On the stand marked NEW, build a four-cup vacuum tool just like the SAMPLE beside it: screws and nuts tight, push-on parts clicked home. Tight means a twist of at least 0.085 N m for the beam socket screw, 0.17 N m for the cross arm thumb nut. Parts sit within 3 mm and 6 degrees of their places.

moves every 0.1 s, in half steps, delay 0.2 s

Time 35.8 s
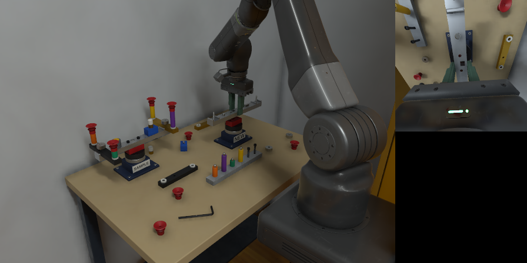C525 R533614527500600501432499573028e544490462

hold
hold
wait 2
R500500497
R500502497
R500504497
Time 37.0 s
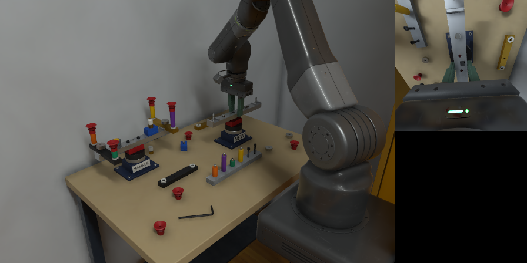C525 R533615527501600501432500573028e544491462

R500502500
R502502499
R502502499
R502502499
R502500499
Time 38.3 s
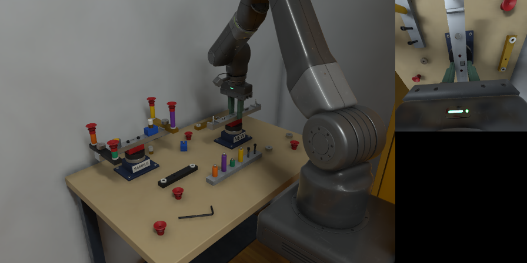C525 R533618527501600501432500573028e543492463

R501502502
R503502500
R503502498
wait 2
R500504497
hold
R500502497
R499502498
hold
R498504501
R500502503
hold
R501502502
R502504503
R504502505
R505502504
R506502501
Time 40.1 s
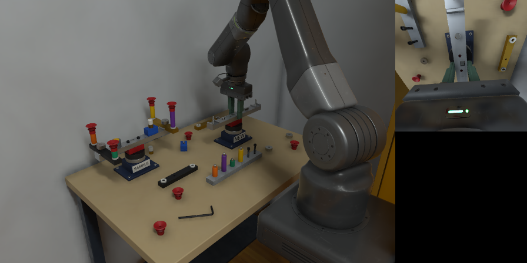C525 R533618527502600501432500573028e543492463

R504502499
R502504496
R501502494
R500502493
R500504493
hold
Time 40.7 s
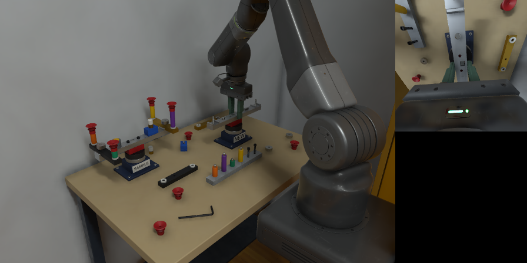C525 R533618527501600502432500573028e543492463

R498502494
R500502493
R500504490
R498504491
R497504490
R496504488
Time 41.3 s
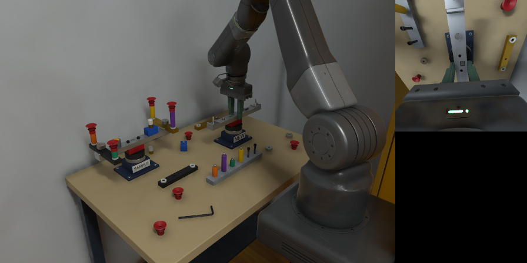C525 R533618527502600503432499573028e543491463

R495504486
R492502486
R492504489
R495504494498500501500
R499496496500500500500
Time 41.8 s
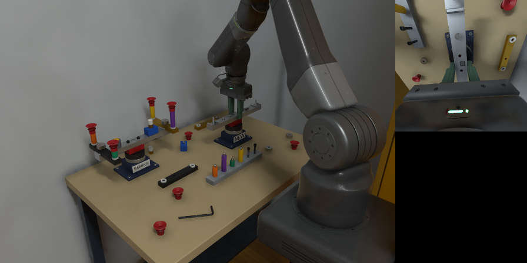C525 R533618527502600503432499573028e543491462

hold
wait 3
R500496497500500500500
hold
hold
hold
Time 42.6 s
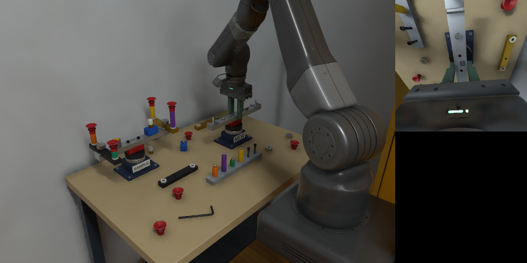C525 R533618527503600503432500573028e543491462

R500498497500500500511
hold
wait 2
R500496497
R499480496
R500462493501496502500
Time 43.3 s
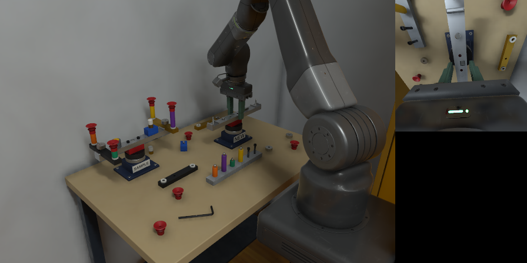C525 R533618527502600503432500573039e543491463

R501462474501486502500
R505474454498474501485
R507486442498468501500
R509494438498466501500
R510498436498466501500
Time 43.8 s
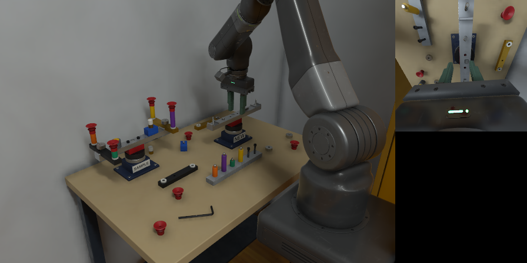C525 R534611522501600503425499566039e545486456

R510498436497466500500
R511498437499466498500
R511498437500466500500
R510498436498466501500
R511500437497466500500
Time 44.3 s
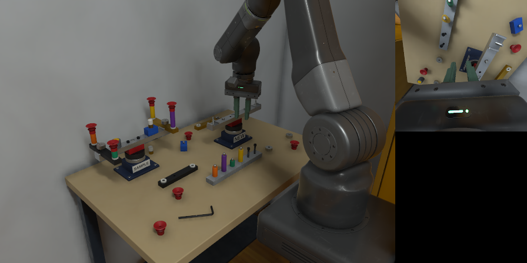C525 R536610505500600502408500539024e547480446

R509502438497468500500
R509506441497470500500
R506516461498478501500
R503528483500490500500
R502524496
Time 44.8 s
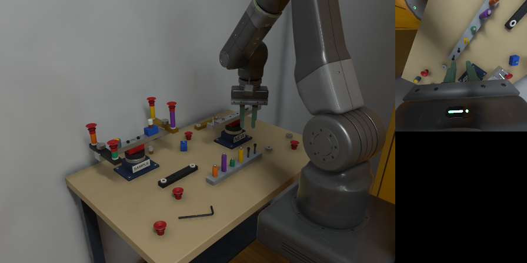C525 R539611489500600500400500508024e549475438

hold
hold
hold
R502514499
R502532499
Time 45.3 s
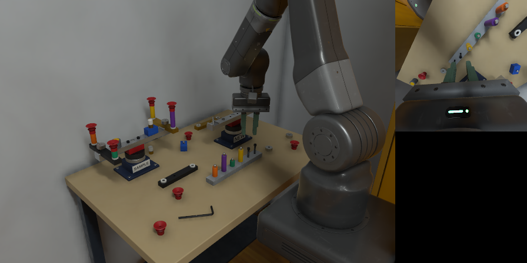C525 R539615487500600500400500504024e548477440

R502548499
R502552499
R502544499
R500530500
R500514497
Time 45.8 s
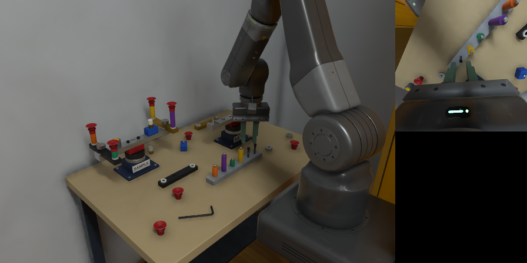C525 R540624487500600500400500504024e543482448

R500502497
hold
R500498500500500500476
R502500499
R502502499
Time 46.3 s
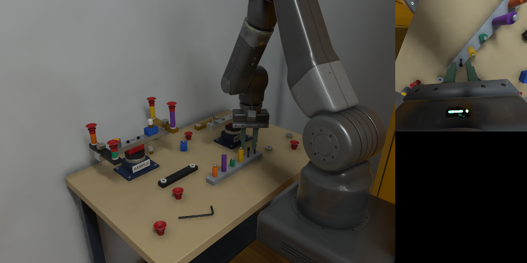C525 R539628487500600500400500504024e541484451

hold
hold
hold
hold
hold
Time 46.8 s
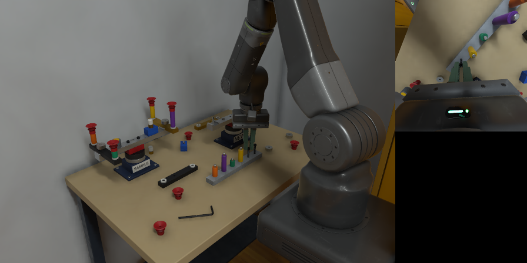C525 R540629487500600500400500504008e541484452

hold
hold
R500502497
hold
hold
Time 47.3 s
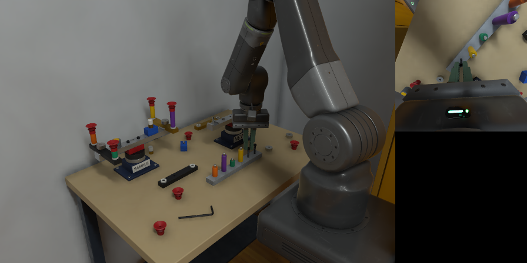C525 R540629487500600500400500504008e541484451

R500478497
R500458500498496501500
R499458506500482500500
R497470512500470500500
R495478516500464500500
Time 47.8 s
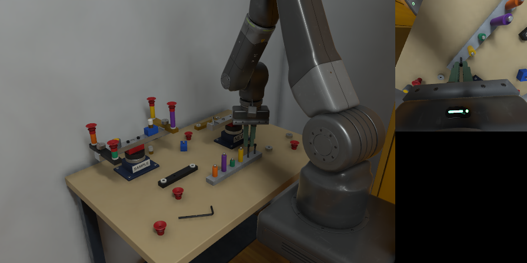C525 R539624487500600500400500503008e544482448

R493482518500464500500
R494484519500464500500
R494484519500464500500
R493484520500464500500
R493484520500464500500
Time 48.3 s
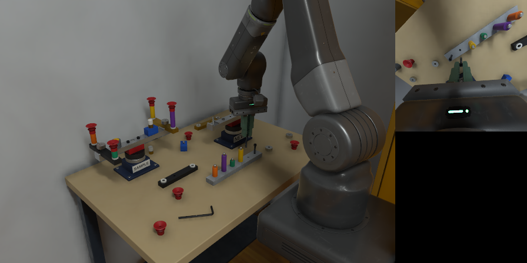C525 R538618491500600500404500471008e546480445

R493484520500464500500
R494484519503464500500
R494482519503464500500
R493482520500464500500
R493484520500464500500
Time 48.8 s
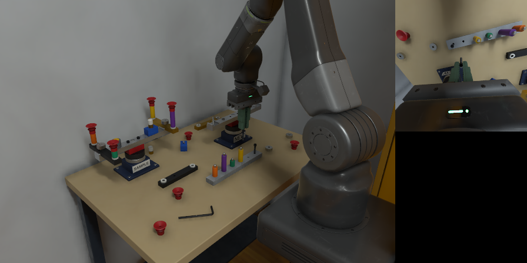C525 R536614497500600500419500441008e546480445

R494486519500464500500
R494484519500464500500
R493484520500464500500
R493484520500464500500
R494484519500464500500
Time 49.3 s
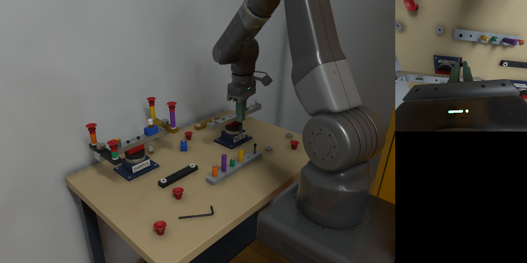C525 R534610503500600500444500417008e547480446

R494484519500464500500
R494484522503464500500
R494484519502464499500
R494484519500464500500
R493484520500464500500
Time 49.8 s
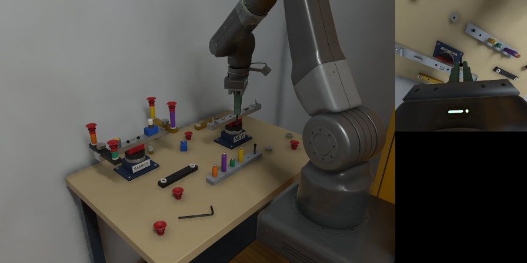C525 R532606509500600500476500403008e547480447

R493484520500464500500
R493482518500464500500
R494482519501464502500
R493484520501464502500
R494484519500464500500
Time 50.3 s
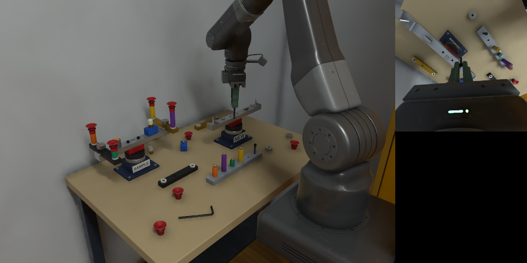C525 R530602515500600500510500400008e546481448

R493486520500464500500
R494490519500466500500
R497508512500478500500
R498524504502490499500
R499520498
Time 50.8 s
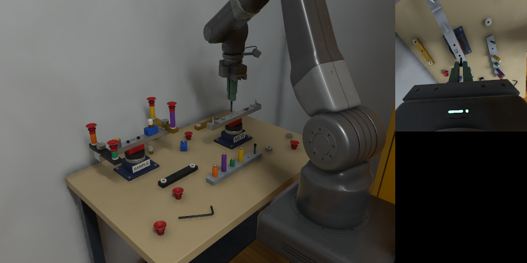C525 R528598521500600499542500409008e546482451

R500506497
R500498497501500502500
R500498497
hold
hold
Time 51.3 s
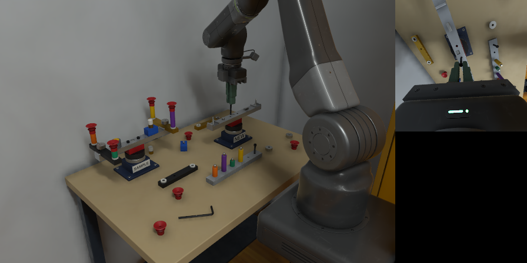C525 R528602522500600500547500411008e545484453

R500504497
R500508497499500498500
R500510497
R500510497
R500510497
R500508497
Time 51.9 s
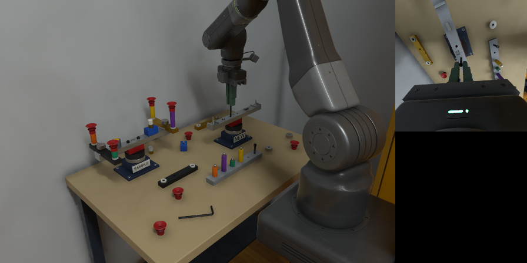C525 R528604522500600500547499412008e544485454

R500510497
R500510497
R499510498
R500510497
R500510497
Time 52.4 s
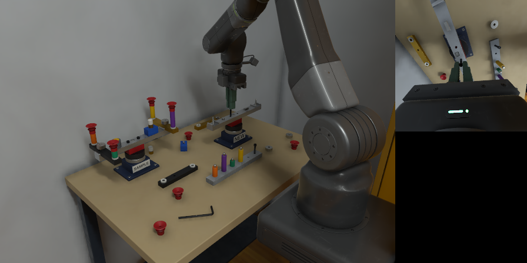C525 R528607522500600500547500411008e543486455

R500510497
R500510497
R500510497
R499510498
R499510498
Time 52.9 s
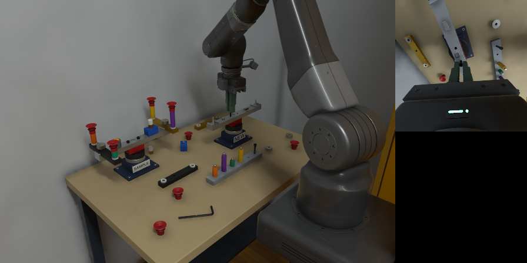C525 R528610522500600500547500411008e543487456

R500508497
R500510497
R500508497
R500506497
R500498497
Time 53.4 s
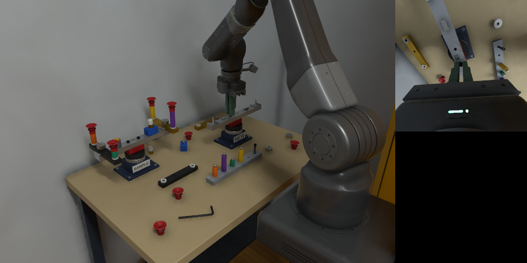C525 R528613522500600500547500412008e542488458

hold
hold
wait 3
R499498496500544500500
R498498497500590500500
R498498497500606500500
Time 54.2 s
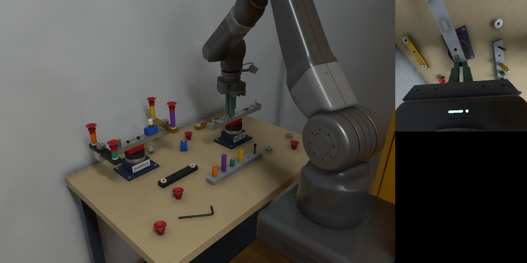C525 R528613522500600500543500410008e542488458

R500498497500608500500
R500498497500608500500
R500498497500608500500
R500498497500608500500
R500498497500608500500
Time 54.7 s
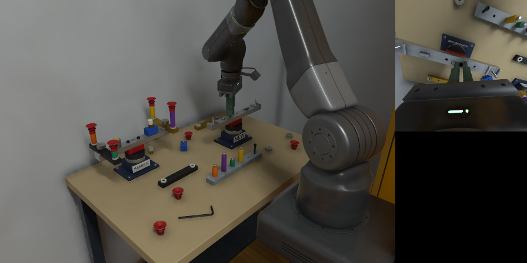C525 R528613522500600500448500415008e542489458

R500498497500608500500
R500498497500608500500
R500498497500608500500
R500498497500608500500
R499498496500608500500
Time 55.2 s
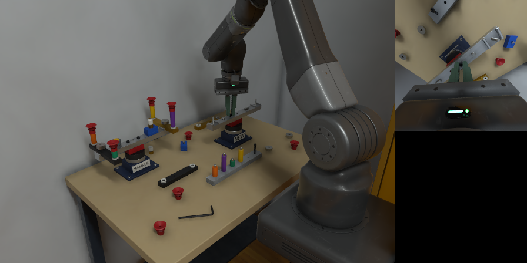C525 R528613522500600500400500499008e542489458

R499498496500608500500
R499498496500608500500
R499498496500608500500
R499498496500608500500
R499498496500608500500
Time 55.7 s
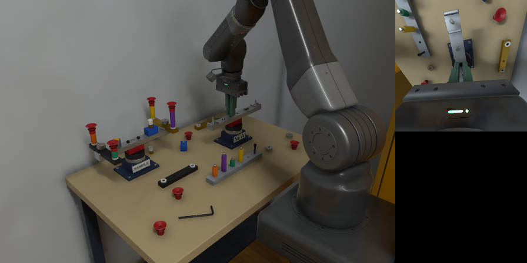C525 R528613522500600500446500584008e542489458

R499498496500608500500
R499498496500608500500
R499498496500608500500
R499498496500600500511
R499498496500564500500
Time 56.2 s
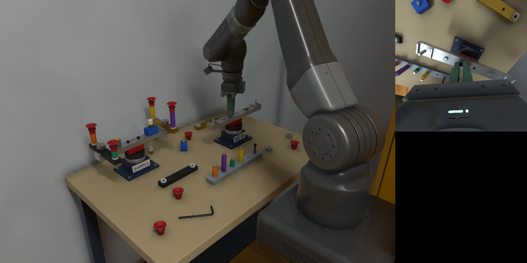C525 R528613522500600500543500590008e542488458

hold
hold
hold
hold
R500500497500492500500
